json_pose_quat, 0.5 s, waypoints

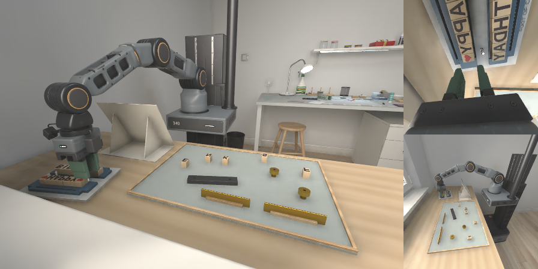R 674 -70 63, 0 1 -100, -98 -18 0, 28. Base. Camera 996 362 312, -89 -31 -33, -32 95 -1
{"arm": {"position": [0.674, -0.070, 0.063], "rotation": [0.004, -0.769, 0.639, 0.003], "gripper": 0.028}, "base": [0.000, 0.000, 0.000]}

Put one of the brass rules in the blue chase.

{"arm": {"position": [0.652, 0.060, 0.078], "rotation": [0.001, -0.742, 0.670, 0.000], "gripper": 0.017}}
